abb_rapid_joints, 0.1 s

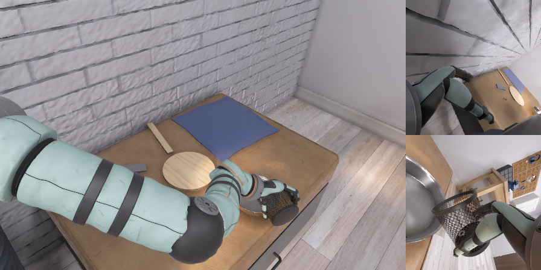R joints 0 65 5 80 20 -71 106, 373 -751 93, -17 -43 -88, 39 -85 34, 76, tips 13 -8 104, 17 82 106, 3 80 106. L joints -22 25 -25 141 34 -23 70, 313 72 182, 21 -95 -25, -90 -29 33, 81, tips 13 10 103, 18 -89 104, 3 -89 105. Torso joints 18. Camera -125 -513 731, 78 -3 -62, 0 -100 5
T_ROB_R: MoveAbsJ [0.2,64.5,5.1,79.9,20.3,-71.3,105.9], vmax, fine, tool0;
T_ROB_R: g_MoveTo 76.2;
T_ROB_R: Set_thumb [12.7,-7.7,104.1];
T_ROB_R: Set_index [17.1,81.7,105.6];
T_ROB_R: Set_middle [3.0,80.4,105.6];
T_ROB_L: MoveAbsJ [-22.5,24.6,-24.8,140.6,34.2,-22.9,70.5], vmax, fine, tool0;
T_ROB_L: g_MoveTo 80.6;
T_ROB_L: Set_thumb [12.7,10.3,103.3];
T_ROB_L: Set_index [17.8,-89.0,104.3];
T_ROB_L: Set_middle [3.4,-89.5,105.3];
Set_torso [18.4];

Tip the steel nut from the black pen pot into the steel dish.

T_ROB_R: MoveAbsJ [4.3,64.7,1.7,80.0,20.5,-79.6,101.6], vmax, fine, tool0;
T_ROB_R: g_MoveTo 61.0;
T_ROB_R: Set_thumb [12.3,13.4,107.4];
T_ROB_R: Set_index [17.4,71.3,107.6];
T_ROB_R: Set_middle [3.5,64.7,104.5];
